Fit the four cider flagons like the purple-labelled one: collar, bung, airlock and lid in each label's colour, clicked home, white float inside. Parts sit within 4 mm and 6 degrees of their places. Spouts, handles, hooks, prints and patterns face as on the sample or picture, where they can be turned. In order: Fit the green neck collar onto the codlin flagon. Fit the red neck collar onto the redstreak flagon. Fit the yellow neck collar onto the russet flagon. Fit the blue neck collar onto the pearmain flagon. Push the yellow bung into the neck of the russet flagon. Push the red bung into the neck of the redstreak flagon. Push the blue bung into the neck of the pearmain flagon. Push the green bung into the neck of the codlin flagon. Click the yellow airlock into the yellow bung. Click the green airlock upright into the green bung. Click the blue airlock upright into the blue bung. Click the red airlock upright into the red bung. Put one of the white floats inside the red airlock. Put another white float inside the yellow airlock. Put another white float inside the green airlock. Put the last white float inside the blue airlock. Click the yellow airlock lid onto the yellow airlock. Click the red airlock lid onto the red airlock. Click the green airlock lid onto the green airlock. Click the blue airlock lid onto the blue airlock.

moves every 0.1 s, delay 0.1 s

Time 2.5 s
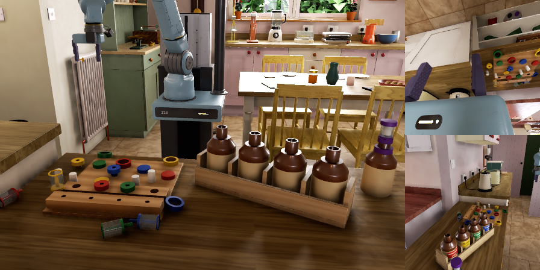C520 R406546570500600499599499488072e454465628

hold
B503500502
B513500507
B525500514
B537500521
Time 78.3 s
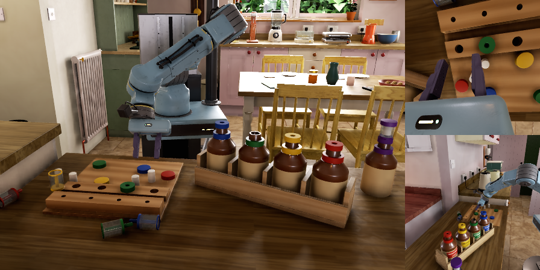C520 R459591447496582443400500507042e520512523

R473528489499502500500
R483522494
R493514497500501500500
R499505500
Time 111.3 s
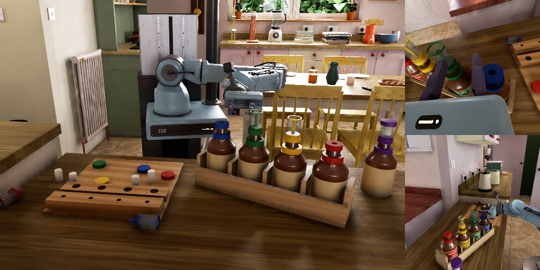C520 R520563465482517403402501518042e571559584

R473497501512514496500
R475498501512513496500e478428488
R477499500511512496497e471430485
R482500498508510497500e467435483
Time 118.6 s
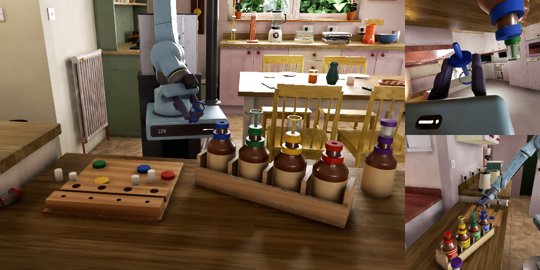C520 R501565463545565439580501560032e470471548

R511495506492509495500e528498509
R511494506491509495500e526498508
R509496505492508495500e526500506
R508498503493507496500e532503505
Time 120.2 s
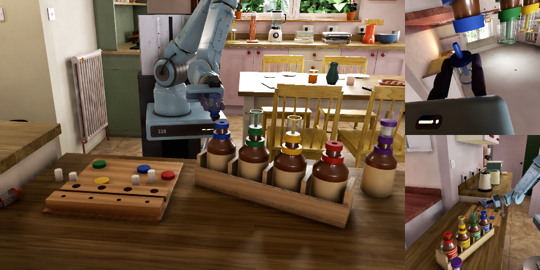C520 R515561469522526406597501523032e521480558

R504502500496505499500e551534516
R506501500495505499500e561546522
R505500500494505499500e562556525
R505498500494505499500e557564526
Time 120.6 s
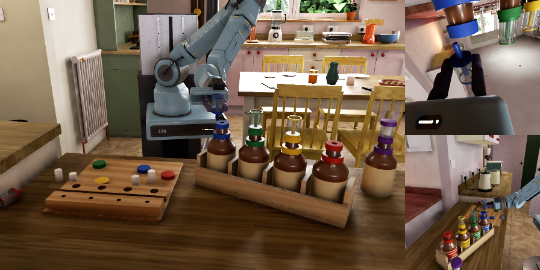C520 R517562469516519403599501516032e541494565

R505498501495505499500e550569526
R505499501495505499500e541571524
R505500500495504499500e533572521
R505500500495503499500e521560514
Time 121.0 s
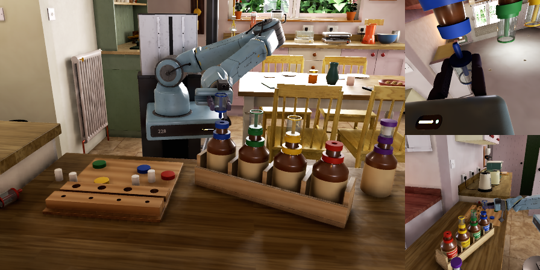C520 R519562469510512401600500510032e563523575

Re510530508
R500500500
hold
hold
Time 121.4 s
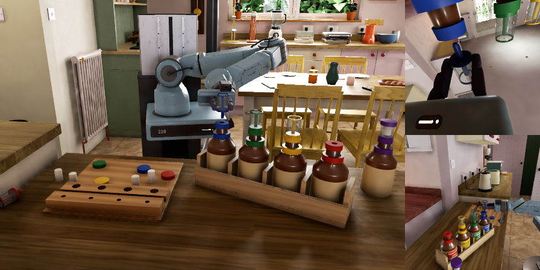C520 R520561469508508401600500508032e568539579

R500501499
R500502497500500501500
R500504496e502512497
R500505496499500501500e503517497
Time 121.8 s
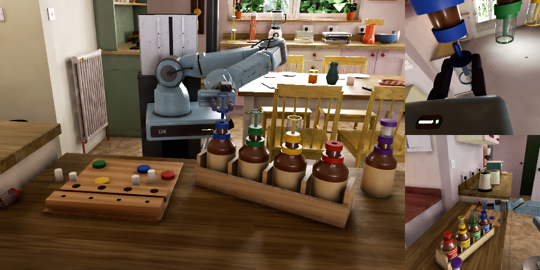C520 R521562468508509401600501508032e568539579

R500506497e503517498
R499507499e502518498
R499509500e503522500
R500511500e502525500
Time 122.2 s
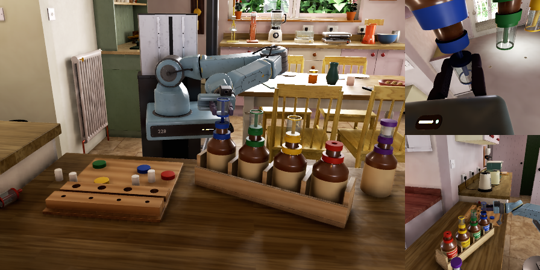C520 R520565467508508401600501508032e570547578

R500511500e502524501
R500510500e502523502
R500507500e501517501
R500504500e501511501
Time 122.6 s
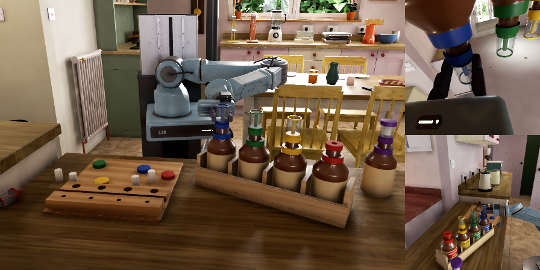C520 R520569467508507401600501508032e570557578

hold
hold
R500506499
R500509499e500510500
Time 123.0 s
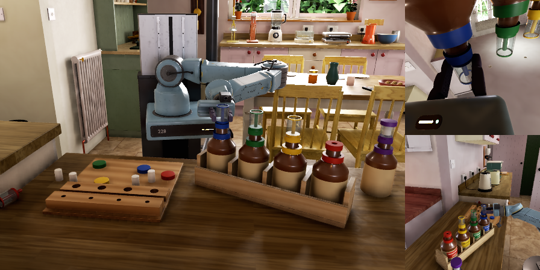C520 R520569467508507401600502508032e571560578

R500513499e500518501
R500517499e500522502
R500519499e499520501
R500520499e500513502
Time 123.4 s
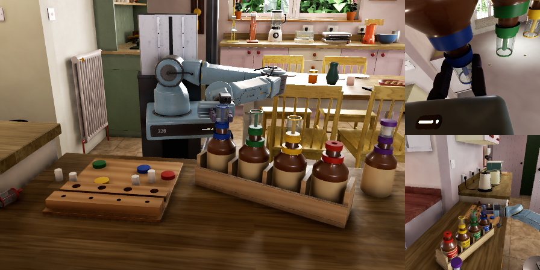C520 R520569467508504400600502508032e570567578

Re500505501
R500519499506501500500
hold
hold
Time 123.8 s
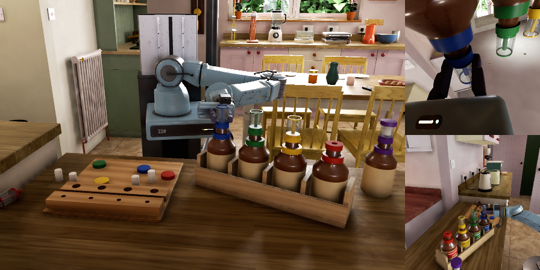C520 R520570467508503400600502508032e570571579

R500517499e500502501
R500515499e500503501
R500510499e500500500
R500505499506501501510e501496501
